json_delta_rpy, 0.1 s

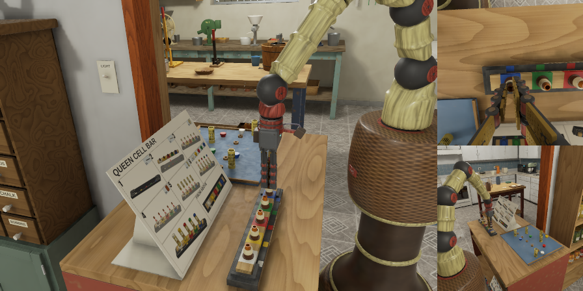R 573 246 83, 0 0 -100, 36 93 0, 10. Base. Camera 750 1093 595, -3 -91 -42, -100 5 -4

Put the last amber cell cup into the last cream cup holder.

{"arm": {"grip": 0.19}}
